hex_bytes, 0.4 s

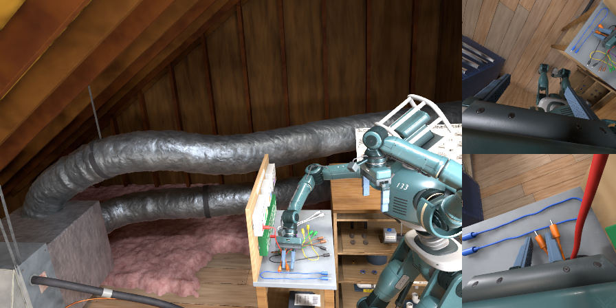R 135 1020 1429, -18 81 -56, -95 0 31, 26. L 399 590 1133, 0 100 0, -14 0 99, 110. Base. Camera 1038, -4 32 95, 99 11 0

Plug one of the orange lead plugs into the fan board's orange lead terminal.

7EA800820800800800C2D800800800800800800000800800800
